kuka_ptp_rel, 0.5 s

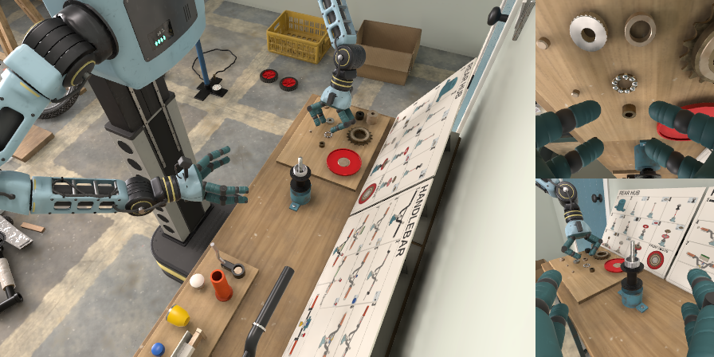R joints -38 65 -24 124 26 22 91, 320 -133 174, 63 76 -17, 77 -64 -1, 112, tips 19 -66 131, 19 66 131, -19 66 131, -19 -66 131. L joints 70 54 -112 89 -71 42 11, 420 210 49, -6 -43 -90, 99 -14 0, 36, tips 19 26 110, 19 -26 110, -19 -26 110, -19 26 110. Torso joints 821. Base. Camera 706 -572 905, -33 51 -80, 88 48 -7

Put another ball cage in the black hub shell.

L: PTP_REL {A1 -1.44, A2 -1.85, A3 -0.07, A4 -1.57, A5 -0.14, A6 -1.32, A7 0.08}
L: GRIP(35.7)
